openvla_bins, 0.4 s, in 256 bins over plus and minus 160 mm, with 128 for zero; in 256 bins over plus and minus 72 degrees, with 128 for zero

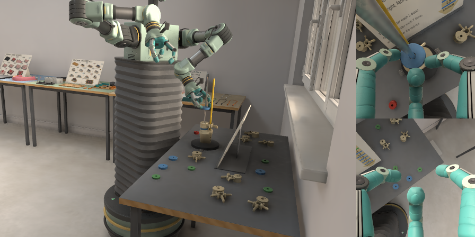R -64 -220 1185, 24 92 -30, -97 20 -16, 50, tips 0 -34 139, 39 22 147, 18 -10 95. L 128 -52 1531, 46 86 -20, -40 0 -92, 37, tips 0 24 134, 30 -18 148, 18 11 95. Base. Camera 523, 5 -97 -25

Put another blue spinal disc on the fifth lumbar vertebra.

128 128 128 128 128 128 90 128 128 128 128 128 128 128 128 128 126 164 137 128 128 128 60 128 128 128 128 128 128 128 128 128 128 128 128
